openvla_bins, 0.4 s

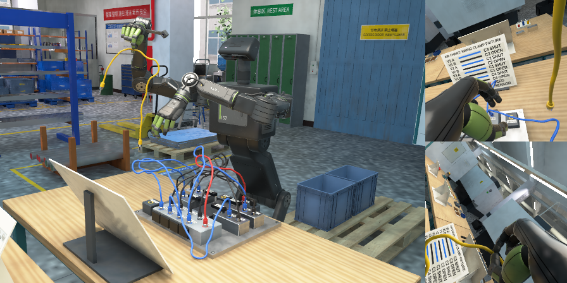R -299 -340 1442, -19 90 -39, 14 -37 -92, 0, tips 18 36 107, 19 51 108, 7 45 63, -10 43 56, -22 42 51. L -193 -31 1453, -27 90 33, 45 -19 87, 35, tips 15 -22 124, 24 -72 125, 6 -72 125, -10 -41 66, -21 -39 60. Base. Camera 612, 3 -97 -23

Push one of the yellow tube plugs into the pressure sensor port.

128 128 128 128 128 128 0 128 128 128 128 128 128 128 128 128 128 128 128 128 128 128 116 131 140 129 127 132 93 128 128 128 128 128 128 128 128 128 128 128 128 128 128 128 128 128 128
